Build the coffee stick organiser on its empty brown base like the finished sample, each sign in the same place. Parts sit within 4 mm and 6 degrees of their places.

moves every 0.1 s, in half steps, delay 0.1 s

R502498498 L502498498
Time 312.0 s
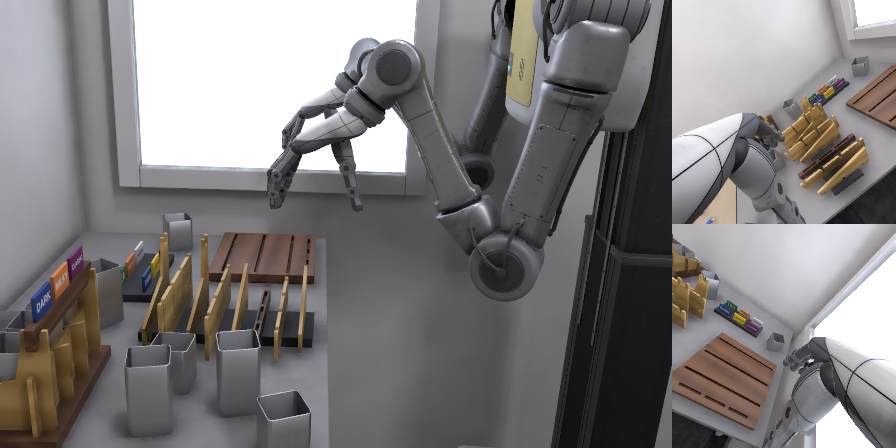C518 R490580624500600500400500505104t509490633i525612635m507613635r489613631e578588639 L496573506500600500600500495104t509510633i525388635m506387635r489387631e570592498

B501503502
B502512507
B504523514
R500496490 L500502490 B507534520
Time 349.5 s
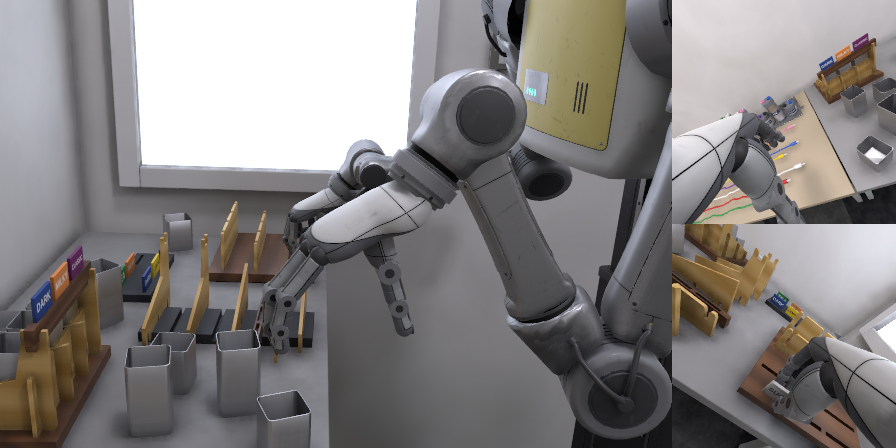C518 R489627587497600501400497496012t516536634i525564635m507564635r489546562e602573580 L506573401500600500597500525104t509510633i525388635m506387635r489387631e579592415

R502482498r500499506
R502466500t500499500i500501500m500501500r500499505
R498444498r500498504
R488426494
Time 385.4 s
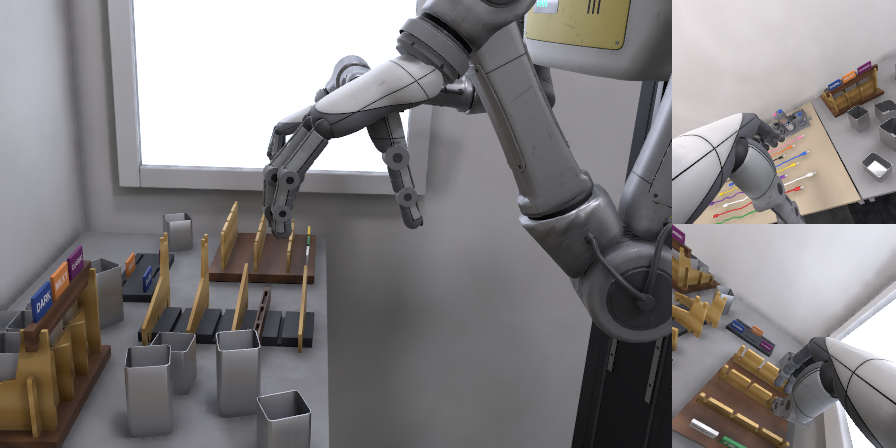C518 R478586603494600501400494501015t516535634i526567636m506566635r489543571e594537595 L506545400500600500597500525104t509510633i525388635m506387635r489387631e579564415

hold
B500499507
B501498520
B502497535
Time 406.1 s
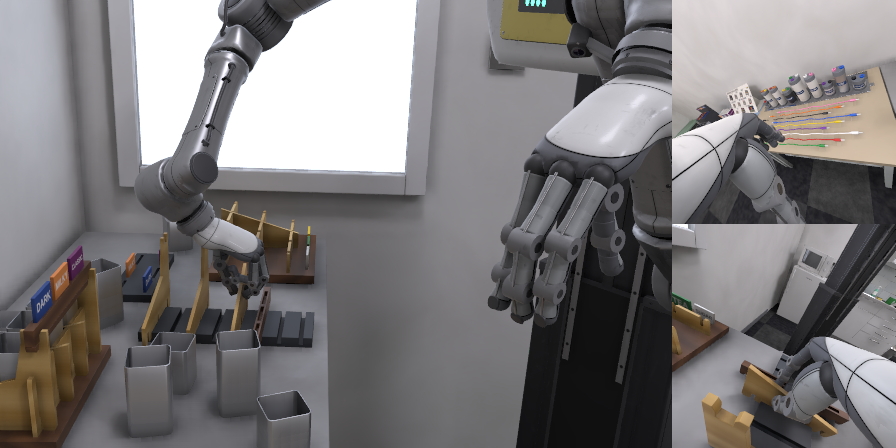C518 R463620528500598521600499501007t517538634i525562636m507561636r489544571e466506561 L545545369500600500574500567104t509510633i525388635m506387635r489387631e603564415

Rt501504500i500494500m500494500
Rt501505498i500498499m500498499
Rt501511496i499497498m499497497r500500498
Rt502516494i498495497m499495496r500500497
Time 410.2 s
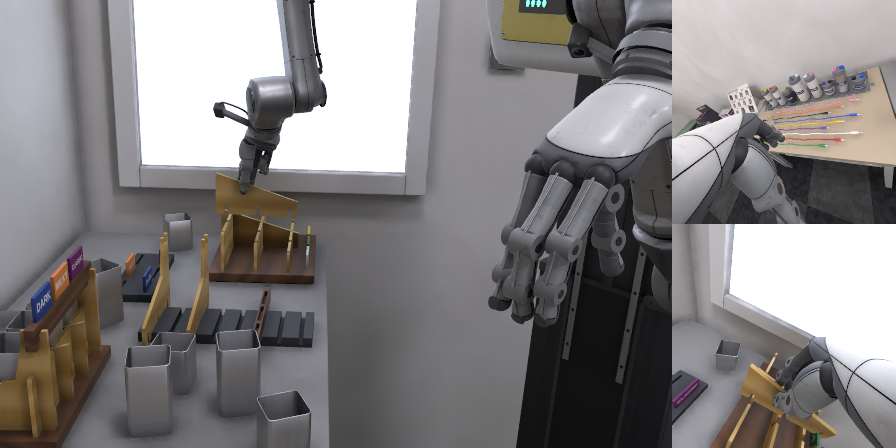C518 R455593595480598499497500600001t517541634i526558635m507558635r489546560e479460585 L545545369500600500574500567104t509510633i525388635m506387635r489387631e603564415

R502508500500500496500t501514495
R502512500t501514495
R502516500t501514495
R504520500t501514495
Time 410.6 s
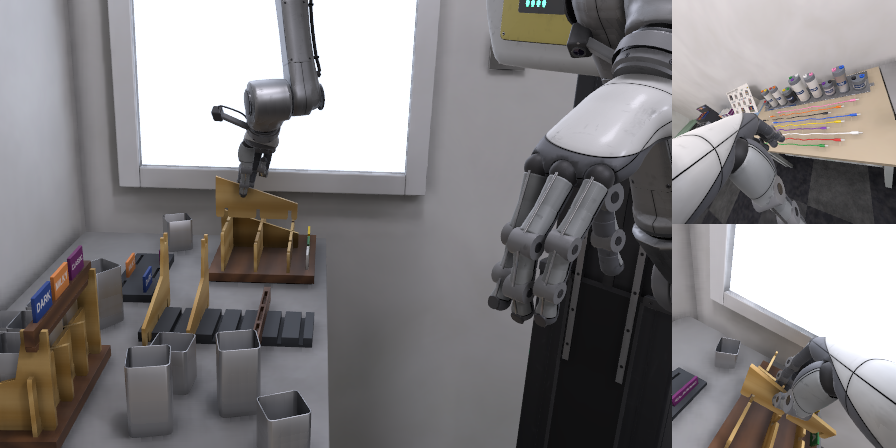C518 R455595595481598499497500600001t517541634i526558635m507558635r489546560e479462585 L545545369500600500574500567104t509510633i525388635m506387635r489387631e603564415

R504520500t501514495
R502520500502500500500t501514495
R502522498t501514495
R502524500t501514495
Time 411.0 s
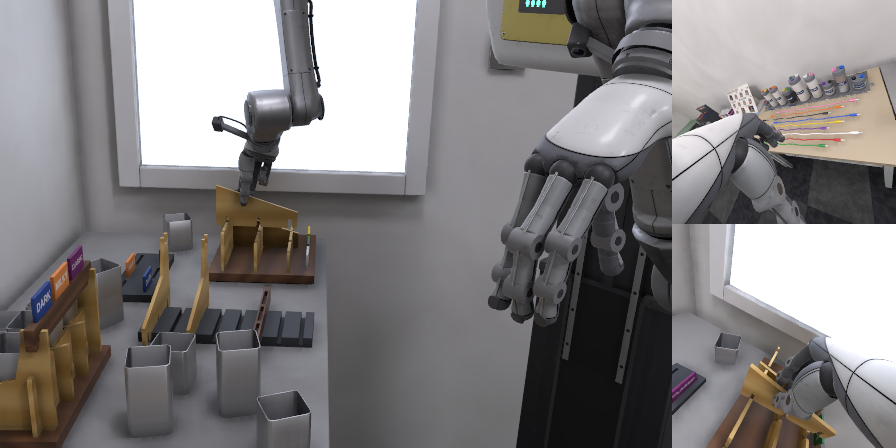C518 R455600596482598500497500600001t517541634i526558635m507558635r489546560e479467586 L545545369500600500574500567104t509510633i525388635m506387635r489387631e603564415

R504528500t501514495
R502530500t501514495
R502530498t501514495
R502530500t501514495
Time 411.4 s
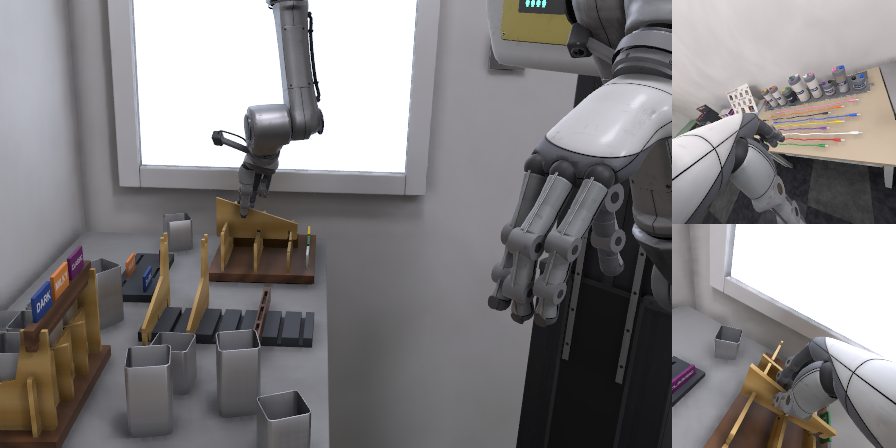C518 R455607596482598500497499600001t517541634i526558635m507558635r489546560e479474586 L545545369500600500574500567104t509510633i525388635m506387635r489387631e603564415

R504532500t501514495
R504528500t501514495
R502520500t501514495
R504516500t501514495
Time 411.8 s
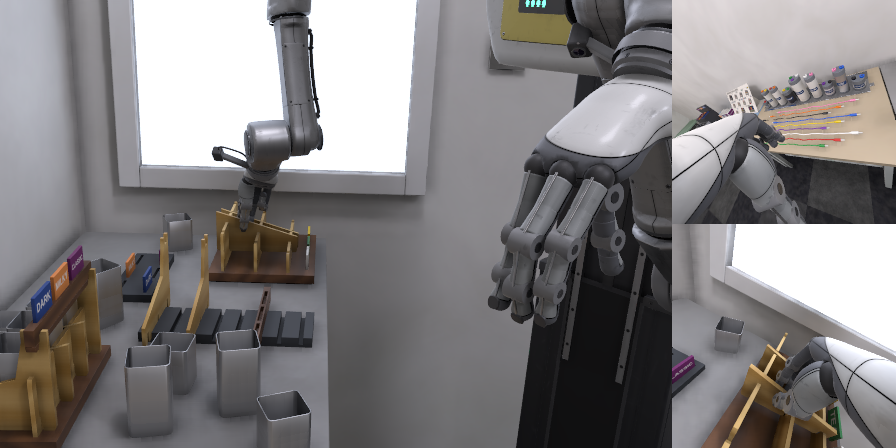C518 R455614596482598500497499600001t517541634i526558635m507558635r489546560e480481586 L545545369500600500574500567104t509510633i525388635m506387635r489387631e603564415

R504510500t501514495
R502504500t501514495
R502500500t501514495
Rt501514495
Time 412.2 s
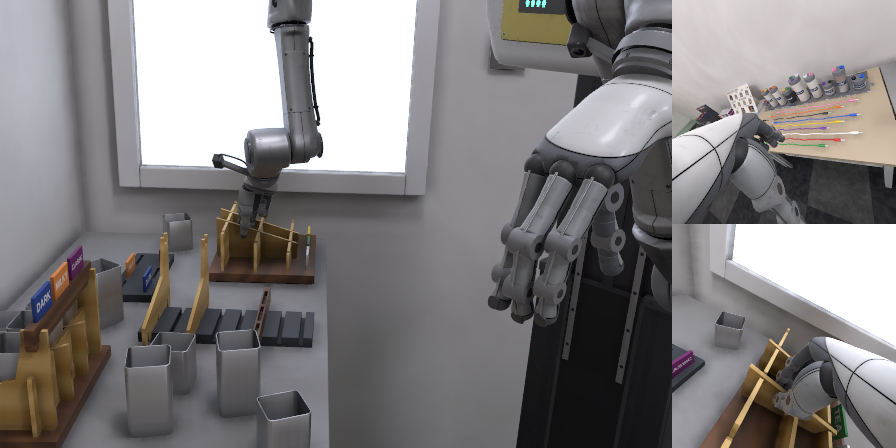C518 R455617596482598500497499600001t517541634i526558635m507558635r489546560e480484585 L545545369500600500574500567104t509510633i525388635m506387635r489387631e603564415

Rt501514495
Rt501514495
Rt501507498i499496499m500496498
Rt500499500i500499500m500499500
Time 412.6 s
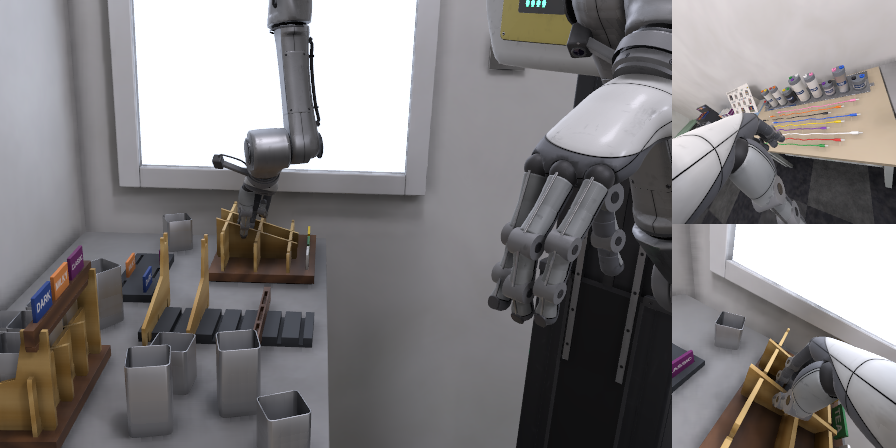C518 R455617596482598500497499600001t517541634i526558635m507558635r489546560e480484585 L545545369500600500574500567104t509510633i525388635m506387635r489387631e603564415

Ri500501500m500501500
hold
Rt500500499i500501500m500501500
Rt500499500i500502500m500501500
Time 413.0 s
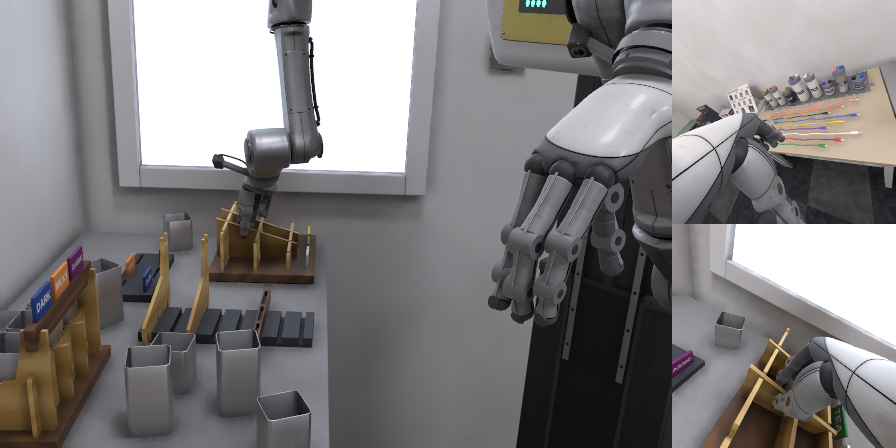C518 R455617596482598500497499600005t517539634i526560635m507560636r489546560e480484585 L545545369500600500574500567104t509510633i525388635m506387635r489387631e603564415

Rt499495500i500505500m500505500r500500501
Ri500506500m500506500r500498505
Rt500497500r500497507
Ri499502500r500497507
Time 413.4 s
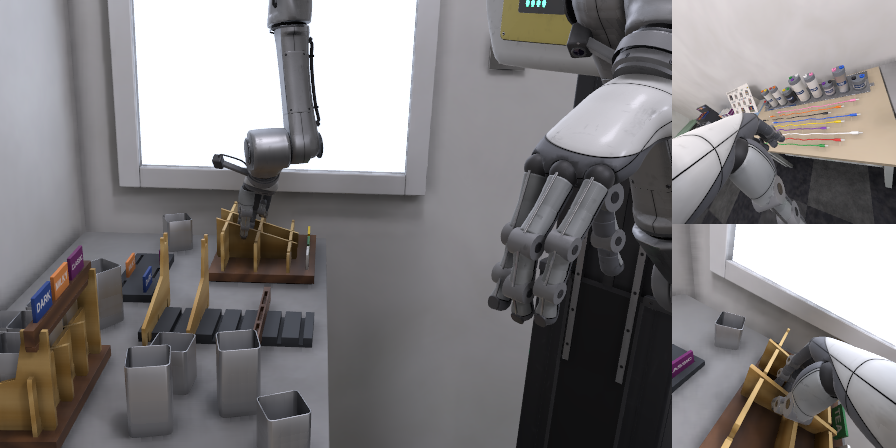C518 R455617596482598500497499600013t516535634i526564635m507564636r489546562e480484585 L545545369500600500574500567104t509510633i525388635m506387635r489387631e603564415

R502490500t500501500r500499506
R502476500
R502454498
R504434496500502500500r500500501
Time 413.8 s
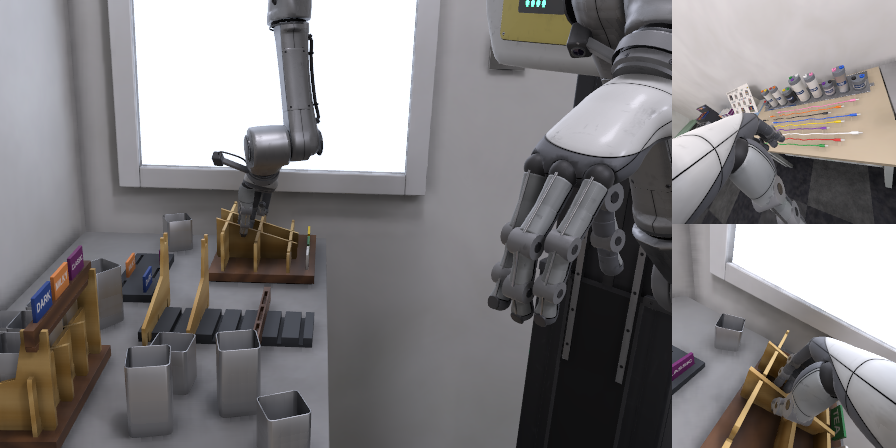C518 R455615596482598500497499600015t516535634i525566635m507566636r489543570e480482586 L545545369500600500574500567104t509510633i525388635m506387635r489387631e603564415

R500428484500510500500
R496436464500524500500
R494454448500534500500
R492472442500538500500
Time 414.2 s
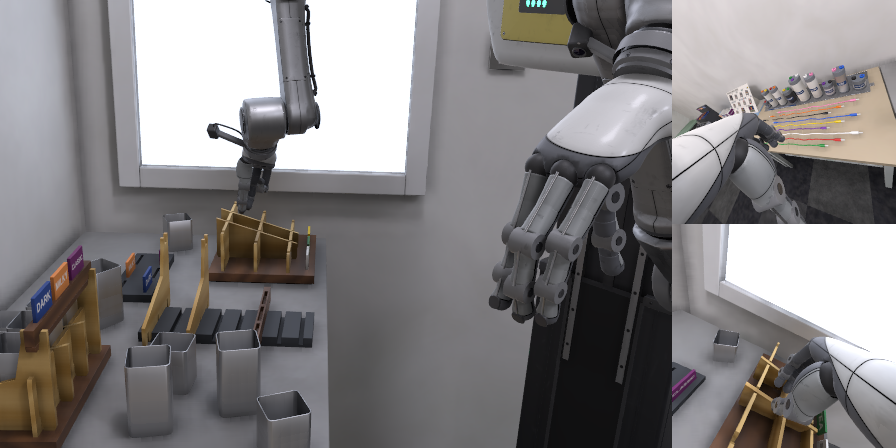C518 R455600592481598502506499600015t516535634i525566635m507566636r489543571e477469585 L546545369500600500574500567104t509510633i525388635m506387635r489387631e603564415

R492486442500538500500
R492492442500538500500
R492492442500538500500
R494490442500538500500
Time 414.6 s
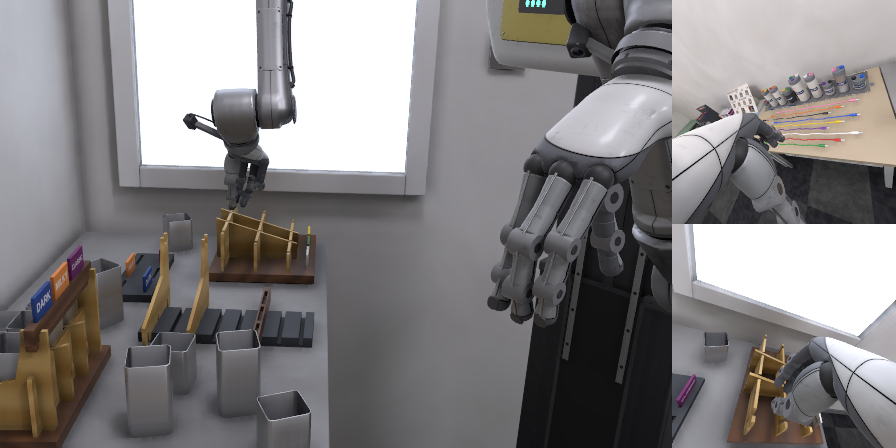C518 R453596579482598507534500594015t516535634i525566635m507566636r489543571e474469581 L545545369500600500574500567104t509510633i525388635m506387635r489387631e603564415

R492490442500536500500
R492492442500536500500
R492492444500538500500
R492490444500538500500
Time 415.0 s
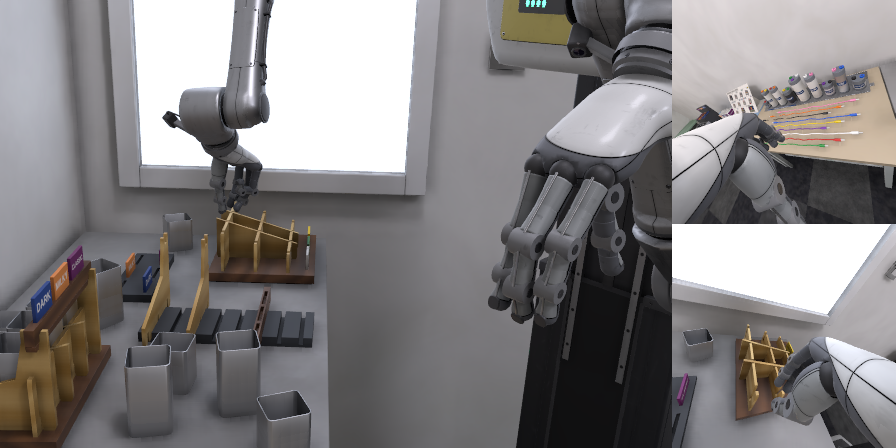C518 R451595567485598512559500580015t516535634i525566635m507566636r489543571e470473577 L545545369500600500574500567104t509510633i525388635m506387635r489387631e603564415

R492490444500538500500
R492490444500536500500
R492490444500536500500
R494490444500538500500
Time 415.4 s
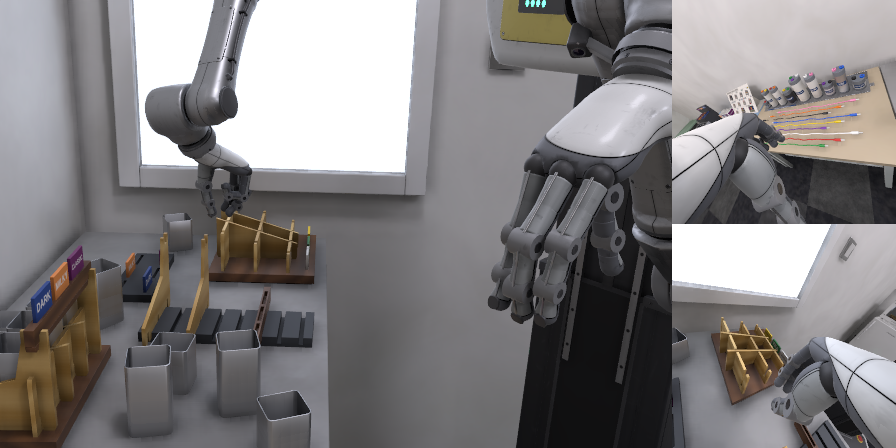C518 R449593555488598516580500560015t516535634i525566635m507566636r489543571e467477573 L545545369500600500574500567104t509510633i525388635m506387635r489387631e603564415

R492492444500538500500
R492490444500538500500
R492492444500536502500
R492492444500536502500
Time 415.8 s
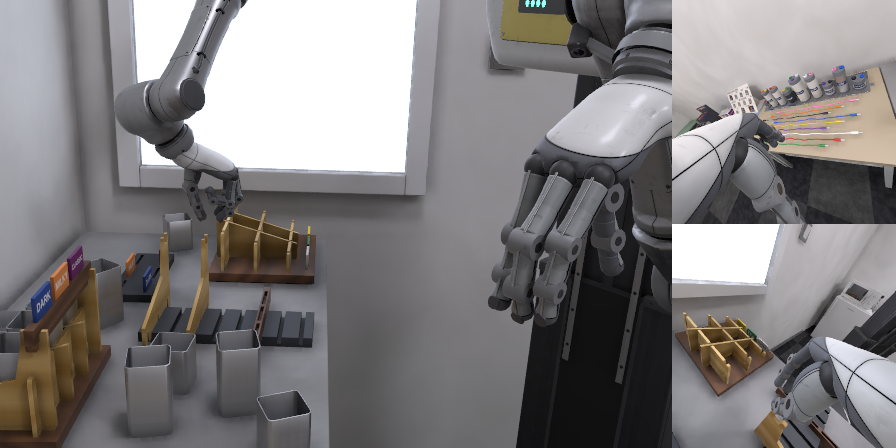C518 R447591542493598519594500534015t516535634i525566635m507566636r489543571e464481569 L545545369500600500574500567104t509510633i525388635m506387635r489387631e603564415

R494504446500536500500
R492524448500536500500
R494552460500528500500
R498574480
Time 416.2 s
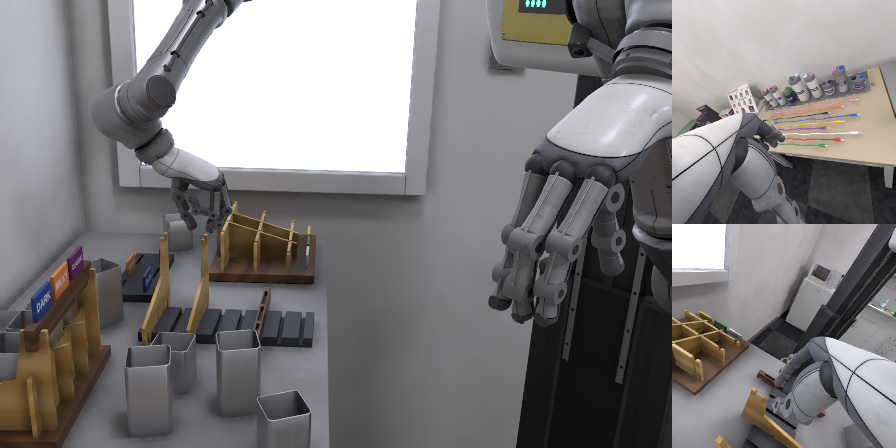C518 R445593530498598521600500507015t516535634i525566635m507566636r489543571e461487564 L545545369500600500574500567104t509510633i525388635m506387635r489387631e603564415

R504578494e498558468
R504562500500500502500
R502536502
R504514502
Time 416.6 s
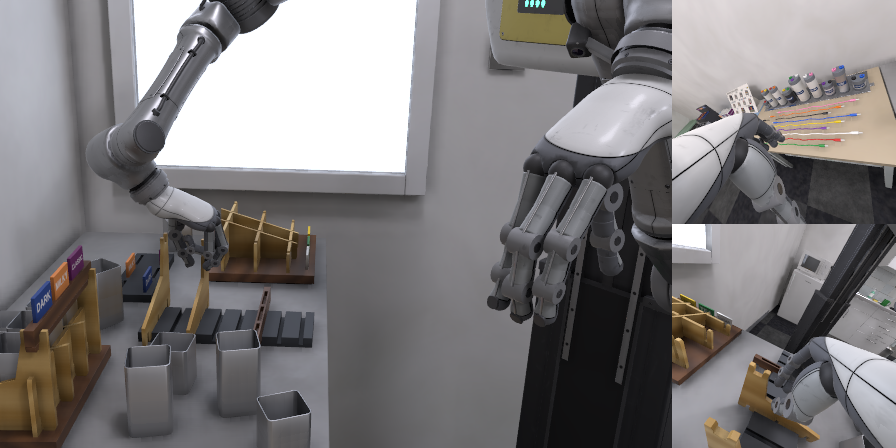C518 R445609527500598521600500501015t516535634i525566635m507566636r489543571e461499557 L545545369500600500574500567104t509510633i525388635m506387635r489387631e603564415

hold
hold
hold
R502516500
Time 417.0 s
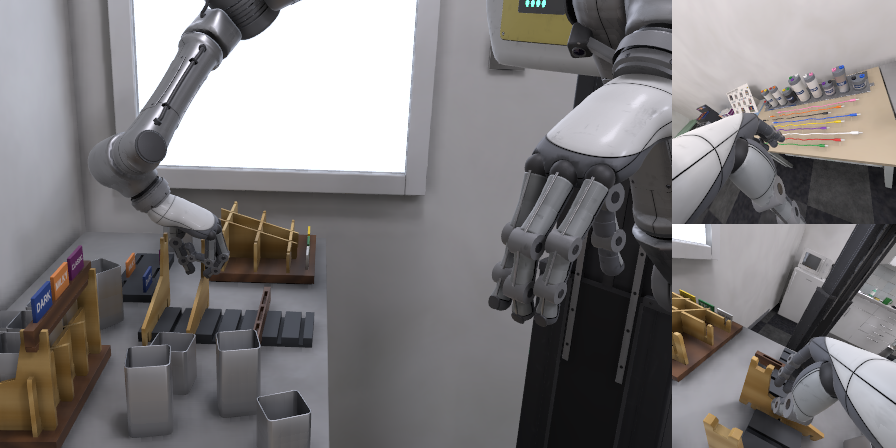C518 R445611528500598521600500501015t516535634i525566635m507566636r489543571e461501557 L545545369500600500574500567104t509510633i525388635m506387635r489387631e603564415

R502534500
R502538500
R502532500498500502500t500502500i500498500m499497500
R504520498t501505500i500495500m499494500
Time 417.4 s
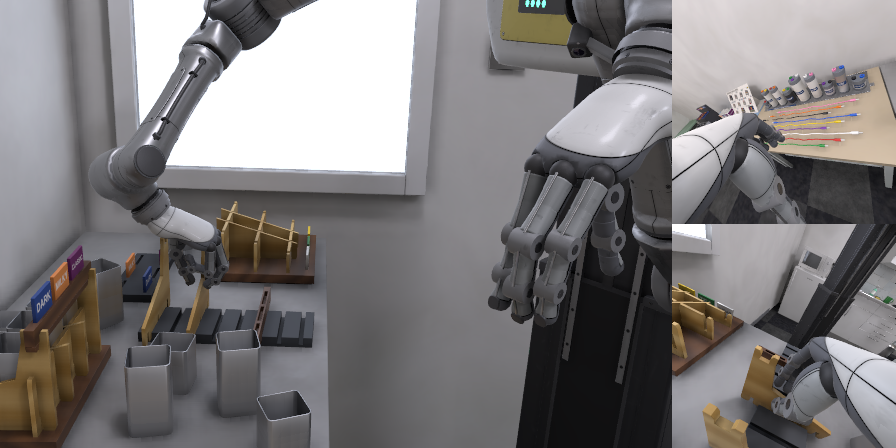C518 R445617528500598521600500501015t516535634i525566635m507566636r489543571e462506554 L545545369500600500574500567104t509510633i525388635m506387635r489387631e603564415

R502508500i500495500m500494500
Rt501505500i500495500m500494499
Rt501504500i500495500m500494499
Rt500499500i500495500m500499500
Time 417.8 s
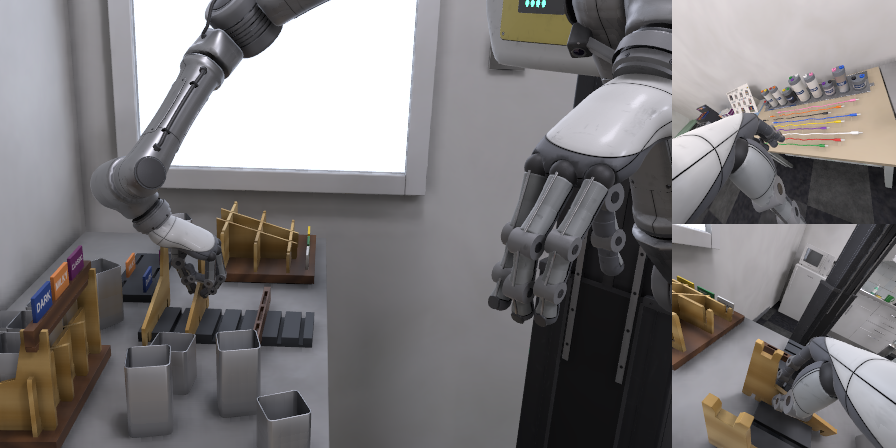C518 R445620528499598520600501501005t517540634i525561636m507560636r489543571e462508553 L545545369500600500574500567104t509510633i525388635m506387635r489387631e603564415

Rt500503499i500498499m500498499
Rt501510497i499497499m500496498r500501499
Rt502516495i499496498m500494497r500500497
Rt502516494i498494497m499493496r500500497
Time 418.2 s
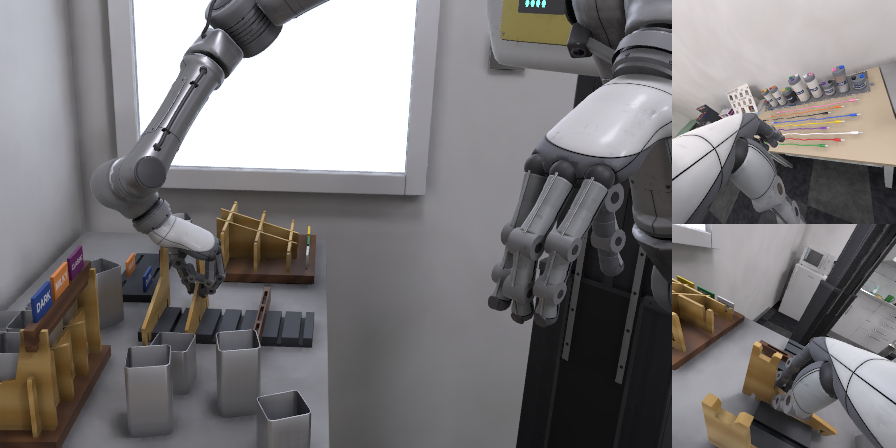C518 R445620528499598520600501501003t517539635i526559636m507559636r489543571e462508553 L545545369500600500574500567104t509510633i525388635m506387635r489387631e603564415

Rt502516495i498493497m499492496r500500497
R504486500t501515495r500500497
R504472500t501515495r500500497
R502452506500498500500t501515495r500500497
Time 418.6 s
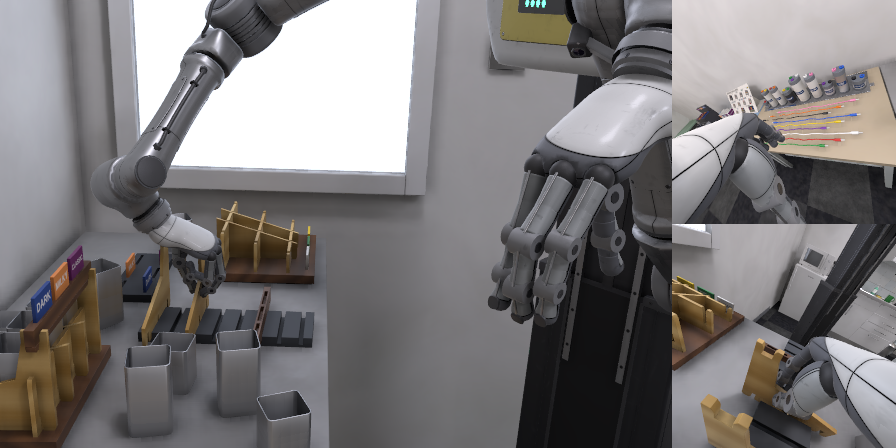C518 R445619528499598520600501501001t517541634i525559635m507559635r489544567e462507554 L545545369500600500574500567104t509510633i525388635m506387635r489387631e603564415

R504434514500494500500t501515495r500501497
R508422536500484500500t501515495i499492497r500501497
R510420558502474500500t501514495
R512432572502468498500t501515495r500501498
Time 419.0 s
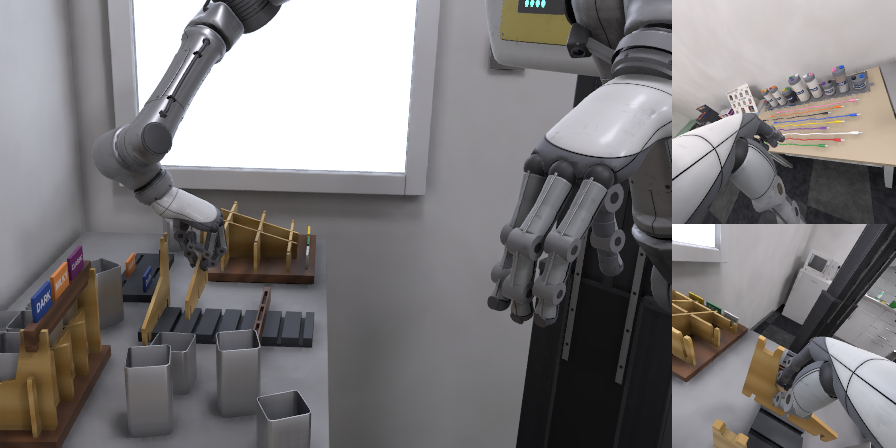C518 R445606532497598520600501507001t517541634i525559636m507559635r489544563e462496561 L545545369500600500574500567104t509510633i525388635m506387635r489387631e603564415

R512450580500464498500t501515495
R512464582500464500500t501515495r500502499
R512472582500464500500t501515495
R512478582502462500500t501515495
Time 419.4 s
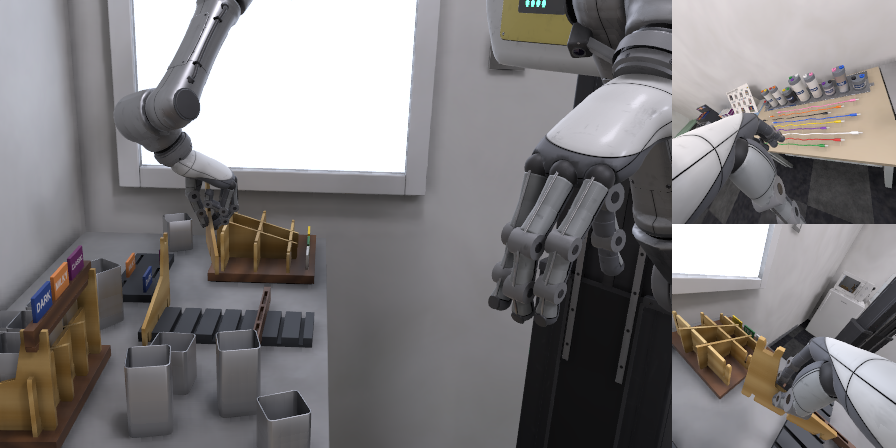C518 R447595549492598519594501533001t517541634i526559635m507559635r489546561e465481570 L545545369500600500574500567104t509510633i525388635m506387635r489387631e603564415

R512484582502462500500t501515495
R514486582502464500500t501515495
R514488580500464500500t501515495
R512490580500462500500t501515495
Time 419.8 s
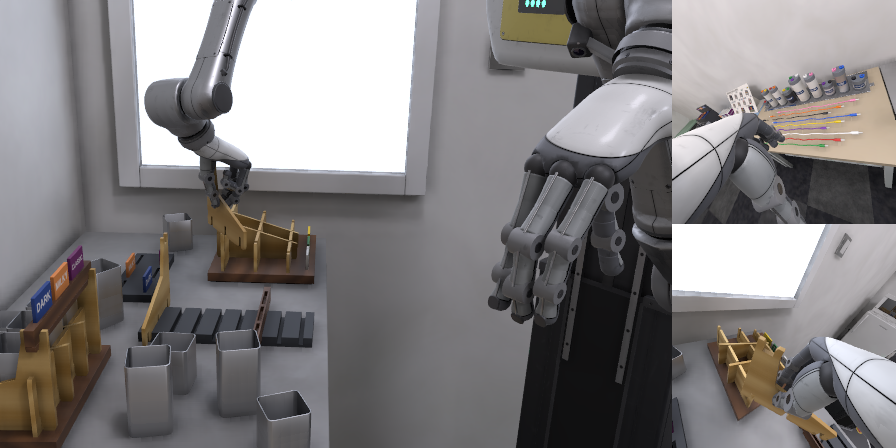C518 R448591567487598517581500559001t517541634i526559635m507559635r489547561e469472577 L545545369500600500574500567104t509510633i525388635m506387635r489387631e603564415

R512488582500462500500t501515495
R514488582500464500500t501515495
R512488584502464502500t501515495
R512488584502464502500t501515495
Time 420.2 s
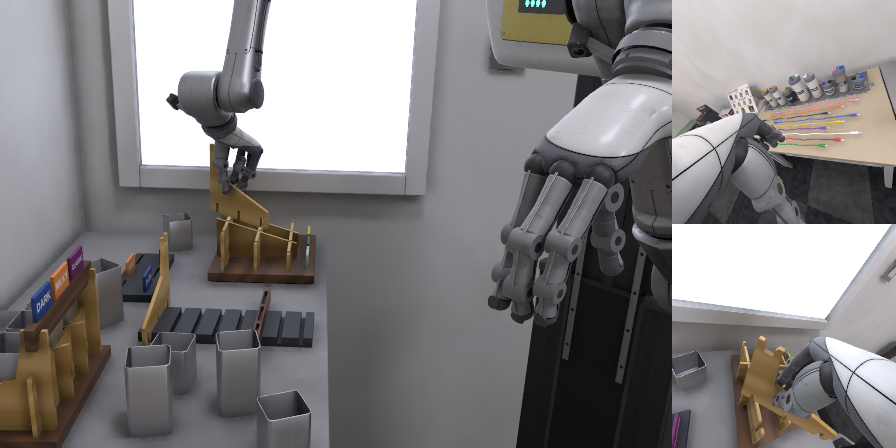C518 R450590585484598512561500579001t517541634i526559635m507559635r489547561e474463581 L545545369500600500574500567104t509510633i525388635m506387635r489387631e603564415

R512488582500464502500t501515495
R512488582500462502500t501515495
R512488582500462502500t501515495
R512490582500464502500t501515495
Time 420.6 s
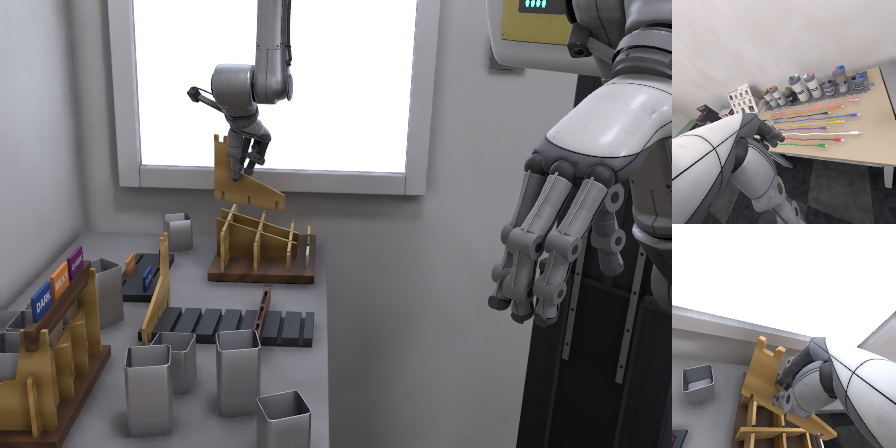C518 R452588603480598507536500593001t517541634i526559635m507559635r489547561e477456583 L545545369500600500574500567104t509510633i525388635m506387635r489387631e603564415

R510492584500464502500t501515495
R512500580500464500500t501515495
R510512570500468500500t501515495
R510526548500480502500t501515495
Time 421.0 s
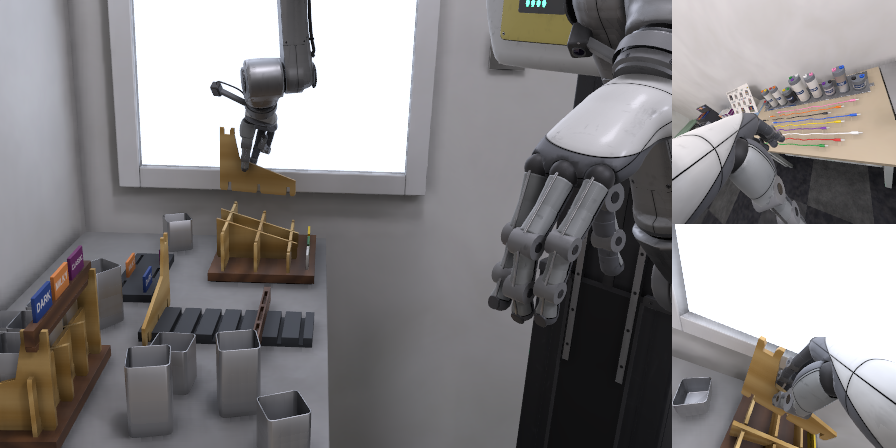C518 R453587621479598501508500600001t517541634i526559635m507559635r489547561e480454585 L545545369500600500574500567104t509510633i525388635m506387635r489387631e603564415

R506532526500488502500t501515495
R504522510t501515495
Rt501515495
Rt501515495
